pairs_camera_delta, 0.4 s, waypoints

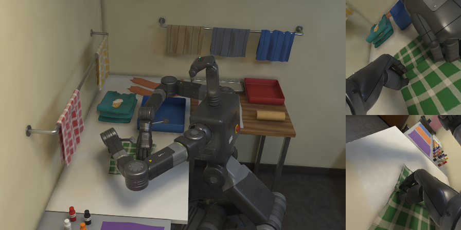R -129 215 1898, -4 84 54, -2 54 -84, 11, tips 15 32 125, 21 57 127, 4 58 125, -13 58 122, -28 60 109. L -282 207 1898, -5 83 55, -2 55 -84, 15, tips 15 -31 125, 21 -62 126, 4 -61 126, -12 -59 122, -28 -59 109. Base. Camera 1246, 4 -83 -55

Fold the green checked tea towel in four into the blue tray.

R: position x=+0 y=+1 z=+2 rotation rx=+0.1 ry=+0.0 rz=-0.1 grip=-11 thumb thumb_x=+0 thumb_y=+7 thumb_z=+0 index index_x=+0 index_y=-10 index_z=-2 middle middle_x=+0 middle_y=-8 middle_z=+0 ring ring_x=+0 ring_y=-10 ring_z=+0 little little_x=+0 little_y=-8 little_z=+0 | L: position x=+0 y=+3 z=+1 rotation rx=-0.1 ry=+0.1 rz=-0.1 grip=-15 thumb thumb_x=+0 thumb_y=-9 thumb_z=-1 index index_x=+0 index_y=+11 index_z=-1 middle middle_x=+0 middle_y=+8 middle_z=+0 ring ring_x=+0 ring_y=+8 ring_z=+0 little little_x=+0 little_y=+8 little_z=+0 | base forward=+0 left=+0 turn_left=+0.0
